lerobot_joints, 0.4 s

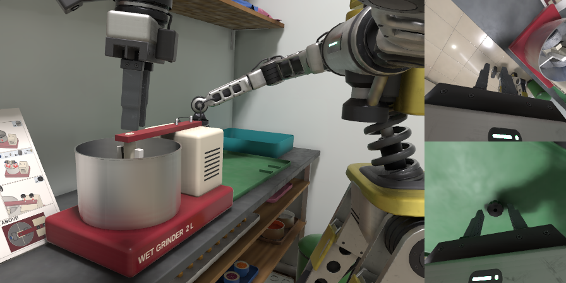R joints 72 60 -99 70 -90 65 2, 465 -444 34, -1 0 -100, 13 -99 0, 52. L joints 99 69 -86 108 -87 97 45, 422 330 291, 9 1 -100, 10 -100 0, 25. Torso joints 424. Base. Camera 269 735 348, 12 -97 -20, -99 -13 3
{"right_j1.pos": 72.5, "right_j2.pos": 60.3, "right_j3.pos": -98.5, "right_j4.pos": 69.8, "right_j5.pos": -89.9, "right_j6.pos": 65.0, "right_j7.pos": 2.4, "right_grip.pos": 47, "left_j1.pos": 99.3, "left_j2.pos": 69.2, "left_j3.pos": -85.7, "left_j4.pos": 108.2, "left_j5.pos": -86.6, "left_j6.pos": 97.4, "left_j7.pos": 44.9, "left_grip.pos": 23, "t1.pos": 424.3, "forward.pos": 0.0, "left.pos": 0.0, "turn_left.pos": 0.0}

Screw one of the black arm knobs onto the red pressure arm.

{"right_j1.pos": 70.9, "right_j2.pos": 59.1, "right_j3.pos": -98.8, "right_j4.pos": 68.4, "right_j5.pos": -90.3, "right_j6.pos": 63.1, "right_j7.pos": 2.5, "right_grip.pos": 47, "left_j1.pos": 99.3, "left_j2.pos": 69.2, "left_j3.pos": -85.8, "left_j4.pos": 108.2, "left_j5.pos": -86.6, "left_j6.pos": 97.4, "left_j7.pos": 44.9, "left_grip.pos": 23, "t1.pos": 424.3, "forward.pos": 0.0, "left.pos": 0.0, "turn_left.pos": 0.0}
